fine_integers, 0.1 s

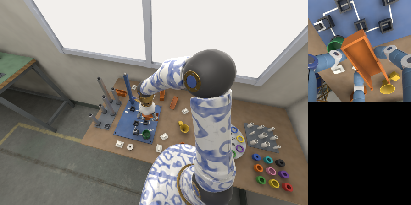R 344 287 152, 0 -1 -100, 63 -77 0, 43, tips 0 -28 145, 28 17 147, -25 13 145. Base. Camera 10 168 813, 55 13 -82, 24 -97 0
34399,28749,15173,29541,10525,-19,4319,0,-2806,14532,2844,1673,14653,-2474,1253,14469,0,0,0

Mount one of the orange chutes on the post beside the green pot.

30601,32097,15075,29911,9428,-14,2836,0,-2411,14419,1779,1041,14260,-1878,1350,14369,9,-3,-1
